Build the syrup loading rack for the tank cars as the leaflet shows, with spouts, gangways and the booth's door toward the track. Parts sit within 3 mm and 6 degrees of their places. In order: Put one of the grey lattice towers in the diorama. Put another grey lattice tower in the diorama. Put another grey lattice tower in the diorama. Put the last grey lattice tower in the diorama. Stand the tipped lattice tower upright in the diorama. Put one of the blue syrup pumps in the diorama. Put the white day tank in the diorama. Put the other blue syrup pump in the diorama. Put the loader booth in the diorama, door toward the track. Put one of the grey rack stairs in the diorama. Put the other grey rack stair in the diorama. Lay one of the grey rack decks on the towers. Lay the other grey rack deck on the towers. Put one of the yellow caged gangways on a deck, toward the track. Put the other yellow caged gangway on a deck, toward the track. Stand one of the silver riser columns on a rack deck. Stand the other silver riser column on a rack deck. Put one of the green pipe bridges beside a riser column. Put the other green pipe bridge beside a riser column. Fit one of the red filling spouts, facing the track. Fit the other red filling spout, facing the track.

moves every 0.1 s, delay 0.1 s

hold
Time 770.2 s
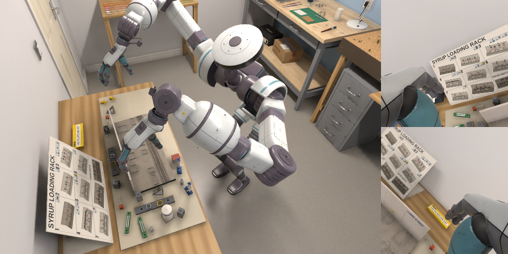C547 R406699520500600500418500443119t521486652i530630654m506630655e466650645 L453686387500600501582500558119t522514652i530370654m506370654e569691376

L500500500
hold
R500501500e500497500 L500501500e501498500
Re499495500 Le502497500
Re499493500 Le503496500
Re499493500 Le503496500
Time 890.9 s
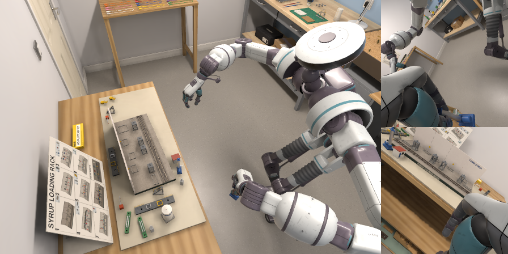C547 R501757532500600500410500456018t521531653i523585655m509555593e589728635 L544755390468593515480508402000t522454653i524427655m509445584e651703308

R500475500e502479498 L500475500e501482501
R500475500e502478499 L500476500e500482501
R500476500e502478499 L500476500e500482501
R500477500500501501500e502478499 L500476500e500483501
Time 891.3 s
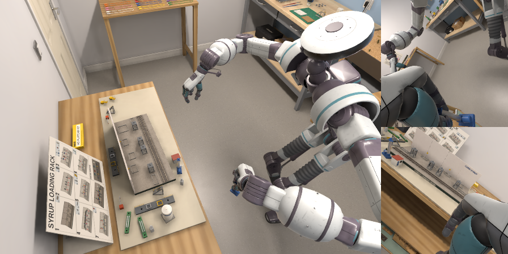C547 R501746532500600500410500456018t521531653i523585655m509555593e590719635 L544745390467593515479508402000t522454653i524427655m509445584e651695308

R499477500e502480498 L500476500e500484501
R500477500e503480498 L500477500e500485502
R500476500e503478498 L500477500e500484502
R500477499e503478498 L500478500e500484502
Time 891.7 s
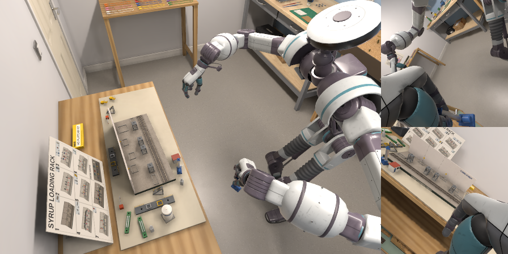C547 R501737532499600500410499457018t521531653i523585655m509555593e590711634 L544735390467593515479508402000t522454653i524427655m509445584e652689309

R500478499e503479497 L500479500e501486502
R500477500e504479497 L500477500e501486503
R500476501e505478497 L500476500e501487503
R501478500e506479497 L500478500e501488504
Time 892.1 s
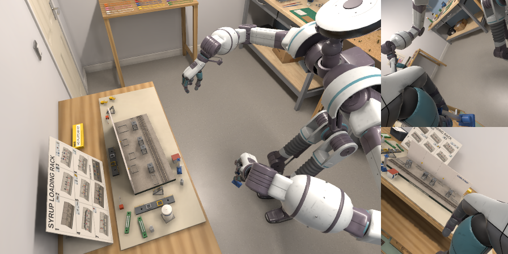C547 R501728532499600500410499457018t521531653i523585655m509555593e592702633 L544726390467593515479508403000t522454653i524427655m509445584e652683310

R500481500e507479496 L500481501e501490505
R500485500e508479496 L500485501e501490506
R500490500500500499500e507484496 L501489500e501494505
R501495500e505492496 L501493500500500499500e500500504
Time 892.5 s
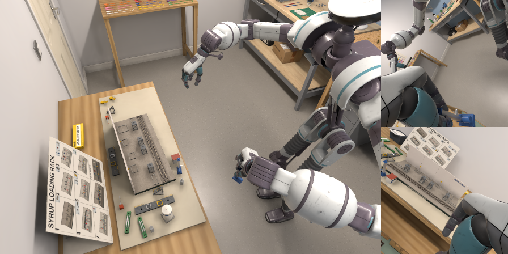C547 R501721532499600500410499457018t521531653i523585655m509555593e594693631 L544719390467593515479508403000t522454653i524427655m509445584e652678312

Re502500497 Le499504503
R500499500500500500500 L499499500499500499500
R500500500 L500500500
L500499500500500500500
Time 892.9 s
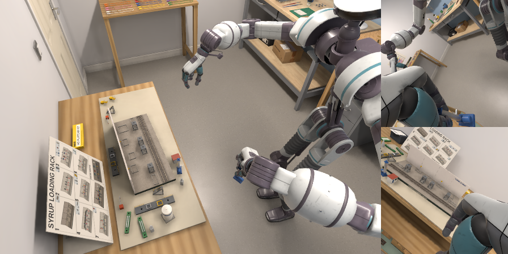C547 R502721532500600500410500457018t521531653i523585655m509555593e595692630 L544719390468594515479508402000t522454653i524427655m509445584e652679313

hold
hold
hold
B503499501
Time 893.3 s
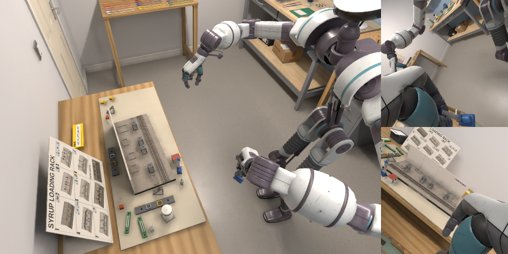C547 R502721532500600500410500457018t521531653i523585655m509555593e595692630 L544719390468594515480509402000t522454653i524427655m509445584e652679313

B511496505
B523492510
B535487515
B546483520
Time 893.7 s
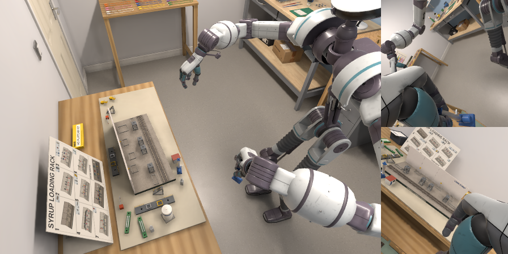C547 R496720530499600500411499455018t521531653i523585655m509555593e590692630 L541718389467593514481508402000t522454653i524427655m509445584e651679314

B555480524
B561479526
B565478527
B565477528
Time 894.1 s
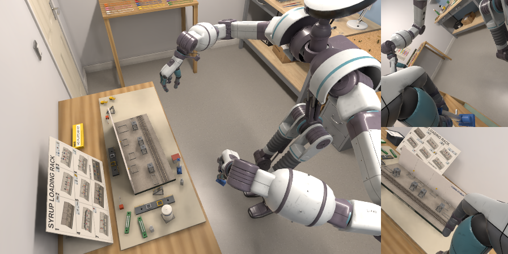C547 R469721524500600500414500450018t521531653i523585655m509555593e559692630 L523718387467594512488508401000t522454653i524427655m509445584e640679318

Lt499497499m500500501 B563478528
B559479526
B552482523
B543485518
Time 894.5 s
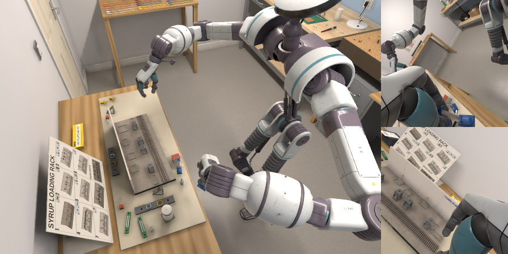C547 R440721515500600500418500443018t521531653i523585655m509555593e522692627 L504719382466594510495509400000t521454653i524427655m509445585e626679322

B531489514
B519493508
R504497500
hold
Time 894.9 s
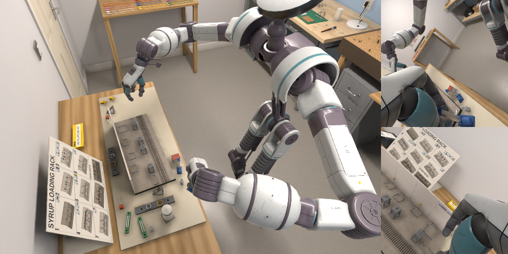C547 R427721509500600500420501440018t521531653i523585655m509555593e501692624 L495719379466594509499509400000t521454653i524427655m509445585e618679324

hold
R501498500500500500500
R498501500
hold
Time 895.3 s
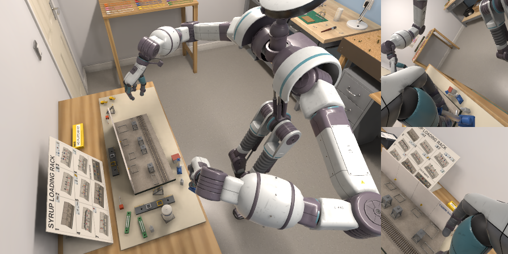C547 R428720510500600500420500440018t521531653i523585655m509555593e501692624 L497718379466594508499509400000t521454653i524427655m509445585e618679324

hold
hold
R502498500
hold
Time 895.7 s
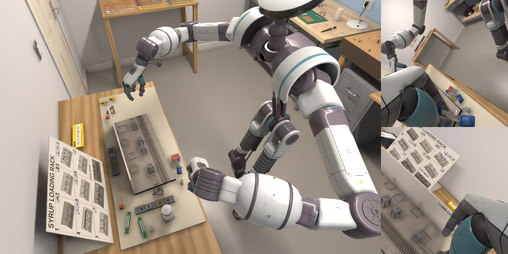C547 R428721510500600500420500440018t521531653i523585655m509555593e501692624 L497718379466594508499509400000t521454653i524427655m509445585e618679324

hold
R499501500 L499493500500498500500
L498484500500495500500
L497486500500489499500
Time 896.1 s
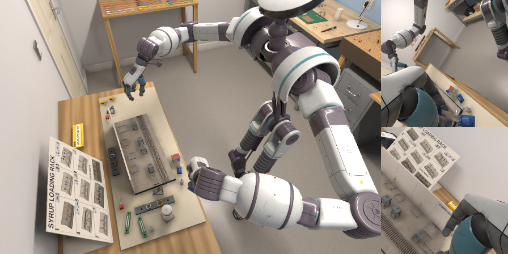C547 R428721510500600500420500440018t521531653i523585655m509555593e501692624 L496717379466594508500509400000t521454653i524427655m509445585e618679324

L496501499500482499500
L494517499500475499500t502497499i501504499
L492526499499471499500t502496499
L491530499499470499500i501505499m500500499
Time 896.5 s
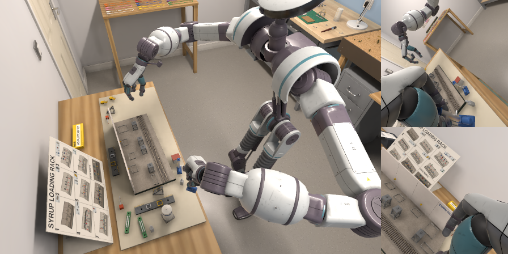C547 R428721510500600500420500440018t521531653i523585655m509555593e501692624 L494719378467594498527508404000t521454653i524427655m509445585e622674324

L491532499500469500500t501495499m500500498
L492532499500470500500t500494498i500506498m500500497
L492531500500472500500m500500497
L492529500500474500500i501506498m500499497
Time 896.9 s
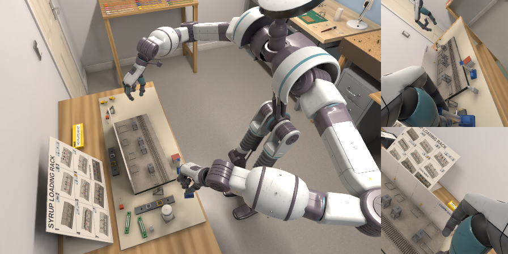C547 R428721510500600500420500440018t521531653i523585655m509555593e501692624 L491731377473595485564506423000t521454653i524428654m509445582e625673324

L493527499500476500500t501494498m500499497
L494524499500479500500
L494522499500481500500
L495519499500484500500
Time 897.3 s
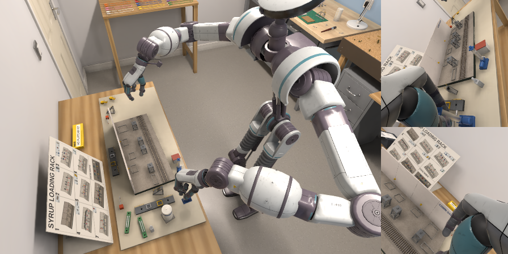C547 R428721510500600500420500440018t521531653i523585655m509555593e501692624 L489742377480596479585506447000t521454653i524428654m509444579e623681325

L496518499500486500500
L497512499499491500500
hold
Li500505499
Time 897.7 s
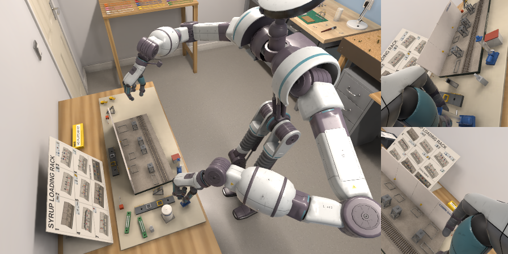C547 R428721510500600500420500440018t521531653i523585655m509555593e501692624 L487748376484596476592506461000t521454653i524428654m509444579e621690328

Lt501497499i500503499m500500501
Li500502500m500501503
L500501500500500501500m500501504
L500502500m500501504
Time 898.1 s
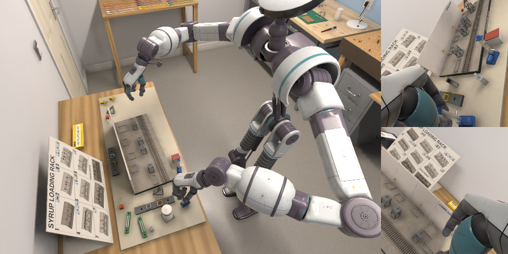C547 R428721510500600500420500440018t521531653i523585655m509555593e501692624 L487748376484596475592506462000t522454653i524427655m509445581e621690328

L501503500500500502500t501498500
L501504500
L500505500
L500505500
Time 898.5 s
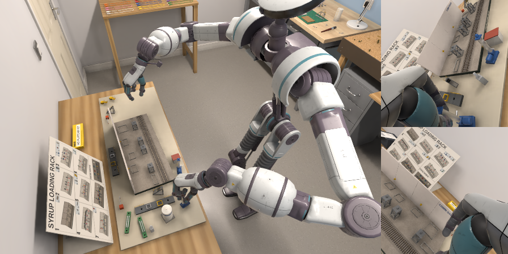C547 R428721510500600500420500440018t521531653i523585655m509555593e501692624 L487749376482595476592508462000t522454653i524427655m509445584e622690328

Lt500496499i501504499m500500501
L500501500
hold
hold
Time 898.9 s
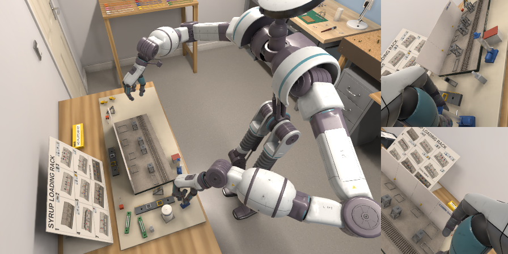C547 R428721510500600500420500440018t521531653i523585655m509555593e501692624 L487750376482595475592508462000t522454653i524427655m509446585e622691328

Lt500497499
Lt500499500i500502500
L500501500t500501500i500499500
hold
Lt500501500i500499500
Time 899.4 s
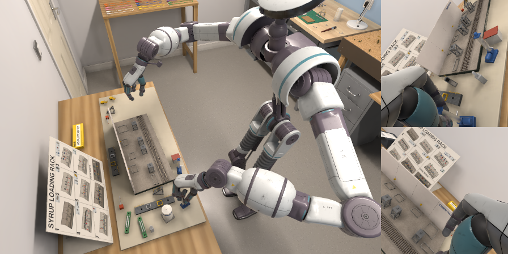C547 R428721510500600500420500440018t521531653i523585655m509555593e501692624 L487750376482595475592508462000t522455653i524427655m509445585e622691328

Lt500501500i500499500
Lt500502500i499498500
Lt500506500i499495500m500500501
Lt500509500i499492500m500501504
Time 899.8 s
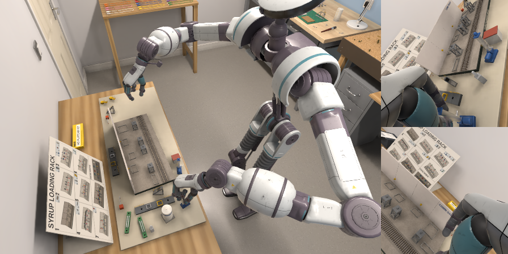C547 R428721510500600500420500440018t521531653i523585655m509555593e501692624 L487751376482595476592508462001t522457653i524425655m509445585e622691328

Li499495500m500501504
Lm500501504
Lm500500503
Lm500500503
Lm500499502
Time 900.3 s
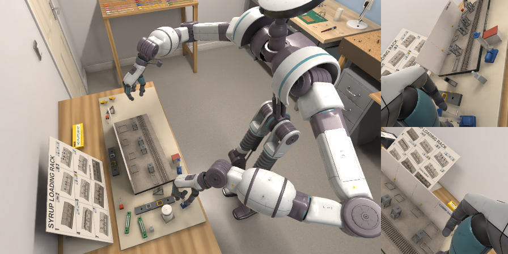C547 R428721510500600500420500440018t521531653i523585655m509555593e501692624 L487751376482595476592508462012t522465653i523419655m509447591e622691328

Lm499499502
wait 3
L500499500
L500493500500501500500
L500483500500502500500
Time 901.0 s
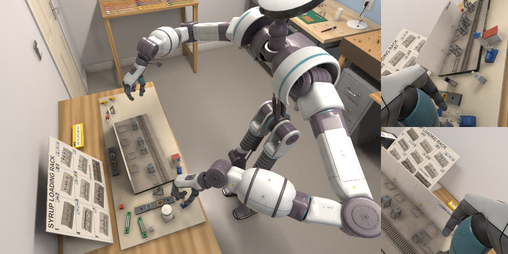C547 R428721510500600500420500440018t521531653i523585655m509555593e501692624 L487750376482595476592508461012t522465653i523419655m508446593e622691328

L500477500500507500500
L500478501499513500500
L499483501498521501500
L498489501498526502500
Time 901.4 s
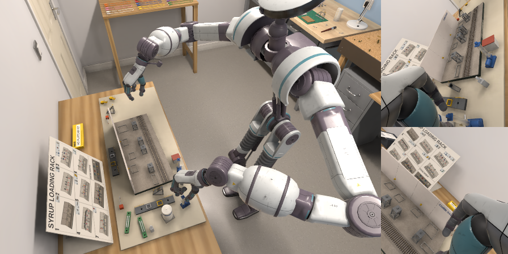C547 R428721510500600500420500440018t521531653i523585655m509555593e501692624 L487742377479595477586507450012t522465653i523419655m508446593e623685326

L498493500499528502500
L498495500499530502500
L498497500499531503500
L497499500499532503500
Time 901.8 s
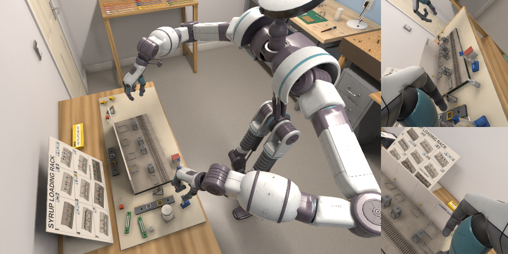C547 R428721510500600500420500440018t521531653i523585655m509555593e501692624 L486739377468593484560507420012t522465653i523419655m508446593e622679325

L497500500499532503500
L496500500500532503500
L496500500500532503500
L496501500500533502500
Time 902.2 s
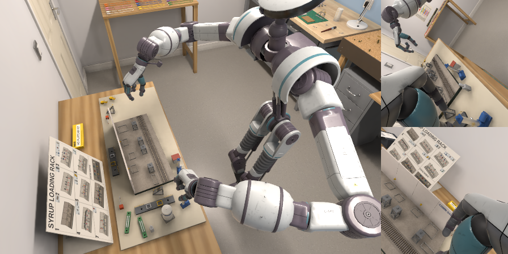C547 R428721510500600500420500440018t521531653i523585655m509555593e501692624 L485738378459591499520508402012t522465653i523419655m508446593e618684325

L496502500500533502500
L495502500501533502500
L495502500501532502500e461518508
L495502500501531502500
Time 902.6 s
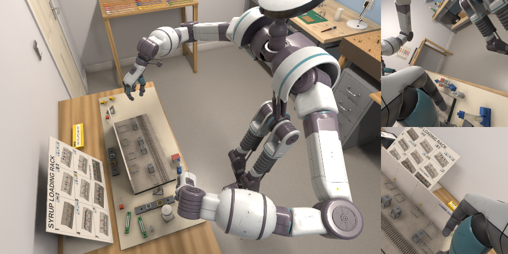C547 R428721510500600500420500440018t521531653i523585655m509555593e501692624 L483738379459589519475509404012t522465653i523419655m508446593e606694329

L495501500501529502500
L496503501501528501500
L496502500501526501500
L496502500500523501500
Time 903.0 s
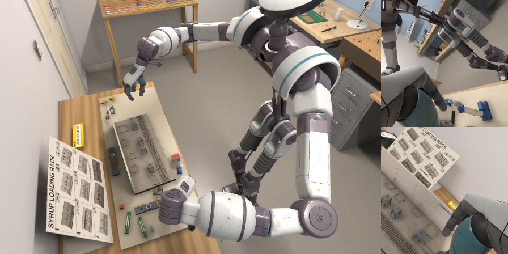C547 R428721510500600500420500440018t521531653i523585655m509555593e501692624 L482739379467587536439509421012t522465653i523419655m508446593e591699332

L496502500500520501500
L496502501500518500500e473498505
L497501501501513500500e480494502
L498500500500506499500
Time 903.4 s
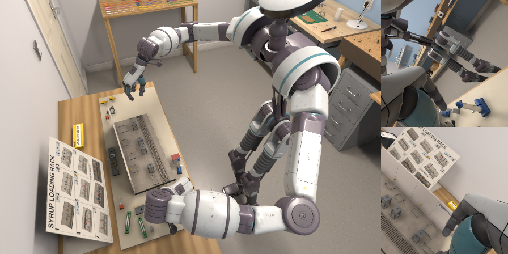C547 R428721510500600500420500440018t521531653i523585655m509555593e501692624 L481739380476586545420509441012t522465653i523419655m508446593e579701336

hold
hold
L501501500
hold
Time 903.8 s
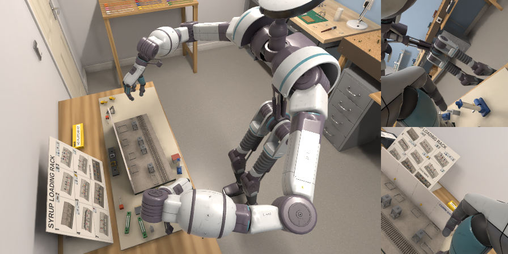C547 R428721510500600500420500440018t521531653i523585655m509555593e501692624 L481739380478586546419510443012t522465653i523419655m508446593e577700336

hold
L504503499
L511508496500499500500
L516512493500497501500
L517514492500497501500
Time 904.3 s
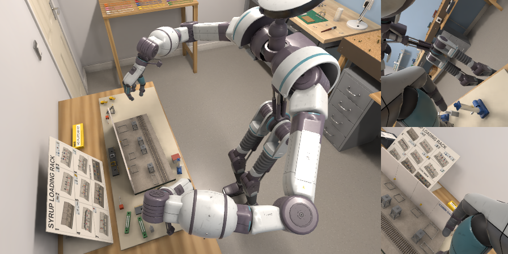C547 R428721510500600500420500440018t521531653i523585655m509555593e501692624 L483741379478586546419510442012t522465653i523419655m508446593e579700335

L513515494500498500500
L507516497
L502514499
L500512500
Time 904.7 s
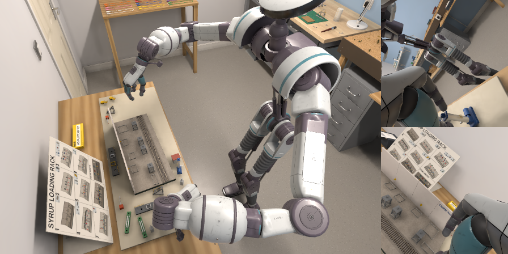C547 R428720510500600500420500440018t521531653i523585655m509555593e501692624 L488747377476586545421509440012t522465653i523419655m508446593e585701334

L500508500
L501504500
hold
hold
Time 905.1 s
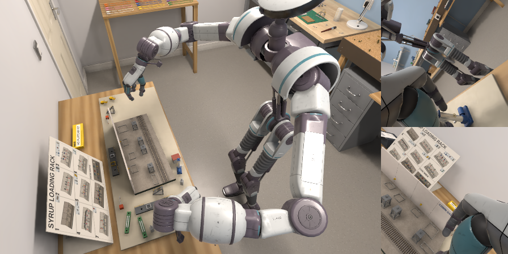C547 R428721510500600500420500440018t521531653i523585655m509555593e501692624 L488750377476586545421509440012t522465653i523419655m508446593e586702335

hold
Lt500498500i501504500
L500500499t500495500i501507500
L500500499t500495500i501507500
Lt500495500i501507500
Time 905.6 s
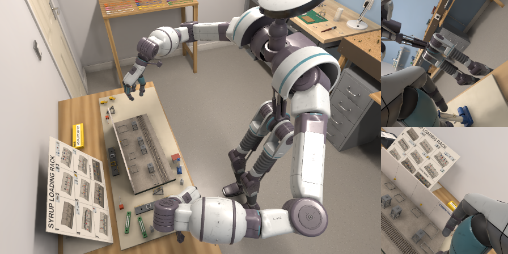C547 R428721510500600500420500440018t521531653i523585655m509555593e501692624 L488750377476586545421509440009t522463653i524422655m508446593e586702334

Lt500495500i501507500
Lt500495500i501507500
Lt500499500i500503499
Lt500496499i500506498m500500499
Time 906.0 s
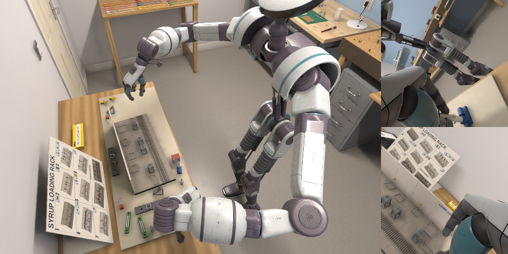C547 R428721510500600500420500440018t521531653i523585655m509555593e501692624 L488750376476586545421509440000t522458654i524429656m508446593e586702334

L500498500t501493497i501508496m501501496
L500494500t501492497i501507497
L500489500t501491498i501508498m500500496
L500487500m500500496
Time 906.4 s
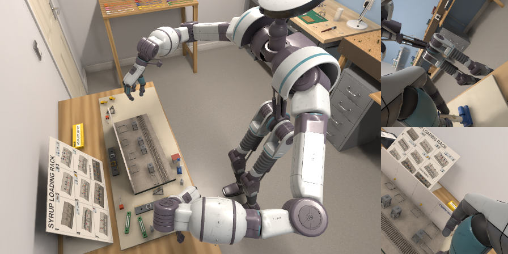C547 R428721510500600500420500440018t521531653i523585655m509555593e501692624 L488749377476586545421509440000t521458653i524431655m509446590e586702334

L500491500m500500496
hold
Lt502492498m500500496
hold
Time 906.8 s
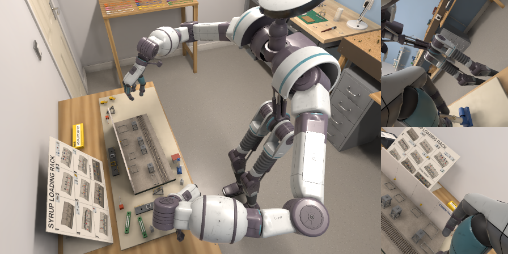C547 R428721510500600500420500440018t521531653i523585655m509555593e501692624 L488746376476586545421509440000t520458654i524431656m509446585e586701334

Lm500500496
L500493501
L499481501500499500500t503492498m500499497e500491496
L493471506500494501500
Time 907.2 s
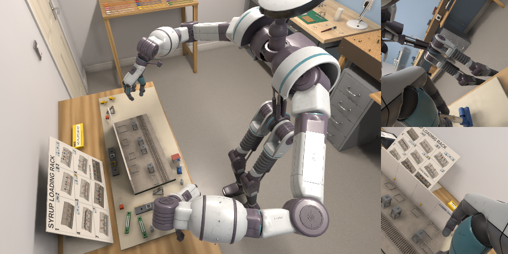C547 R428721510500600500420500440018t521531653i523585655m509555593e501692624 L488745377476586545421509440000t520458654i524431656m509446581e586701334

L485469513501487502500
L476476523502480503500
L467483530502474504500
L462491535502470504500e506506501
